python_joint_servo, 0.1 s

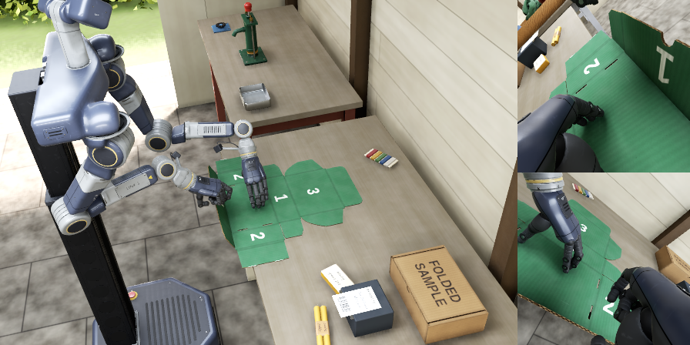R joints 19 -34 -43 121 -41 -54 28, 333 -81 111, 12 -1 -99, 99 -9 13, 28, tips 16 17 107, 16 77 108, 6 44 74, -10 40 66, -21 39 60. L joints 1 25 -15 62 44 -80 -84, 469 38 16, 2 -1 -100, 2 100 -1, 96, tips 15 12 123, 21 -104 125, 4 -108 125, -13 -107 122, -28 -104 102. Torso joints 662. Base. Camera 256 -1456 1314, 13 77 -62, 97 -22 -8
right.servo_j([0.325, -0.587, -0.746, 2.107, -0.715, -0.938, 0.486])
right.gripper.move(0.028)
right.move_thumb(0.016, 0.017, 0.107)
right.move_index(0.016, 0.077, 0.108)
right.move_middle(0.006, 0.044, 0.074)
right.move_ring(-0.010, 0.040, 0.066)
right.move_little(-0.021, 0.039, 0.060)
left.servo_j([0.020, 0.433, -0.258, 1.084, 0.759, -1.388, -1.467])
left.gripper.move(0.096)
left.move_thumb(0.015, 0.012, 0.123)
left.move_index(0.021, -0.104, 0.125)
left.move_middle(0.004, -0.108, 0.125)
left.move_ring(-0.013, -0.107, 0.122)
left.move_little(-0.028, -0.104, 0.102)
torso.move(0.662)
base.move(0.000, 0.000, 0.000)

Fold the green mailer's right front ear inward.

right.servo_j([0.259, -0.625, -0.570, 2.220, -0.479, -1.018, 0.262])
right.move_thumb(0.016, 0.017, 0.106)
right.move_ring(-0.010, 0.040, 0.065)
left.servo_j([0.009, 0.436, -0.272, 1.067, 0.726, -1.384, -1.447])
left.move_index(0.021, -0.106, 0.124)
left.move_middle(0.005, -0.102, 0.127)
